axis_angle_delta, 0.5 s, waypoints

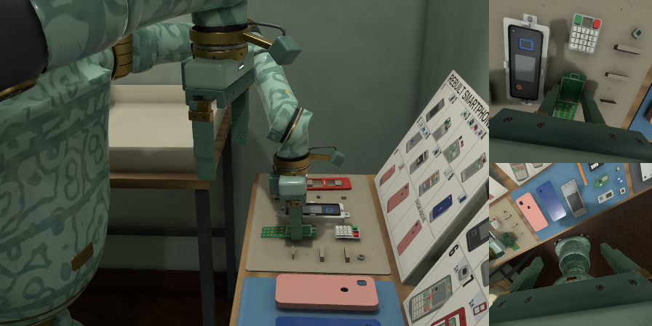R 432 -58 308, 0 0 -100, 0 -100 0, 110. L 443 288 18, 7 2 -100, 20 -98 -1, 42. Base. Camera 674 -682 575, -30 87 -39, 95 32 -2

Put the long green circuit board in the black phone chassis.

right position: 0.0 0.0 0.0
left position: 0.1 0.4 1.8; rotation: 0.45 -0.86 -0.24 0.6; gripper: 3.9
base: 0.0 0.0 0.0
